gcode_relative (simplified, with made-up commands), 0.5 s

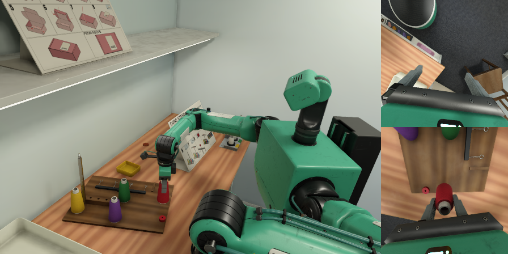R 510 -177 128, 1 -1 -100, 1 -100 1, 42. L 433 489 384, 0 0 -100, 0 100 0, 110. Base. Camera 515 779 881, -9 -90 -43, -99 6 8

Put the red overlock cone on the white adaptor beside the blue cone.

T1 G91 G1 X-64.4 Y-95.5 Z36.5 A0.0 B0.0 C0.0 S37.0
T2 G91 G1 X-0.4 Y-0.6 Z0.4
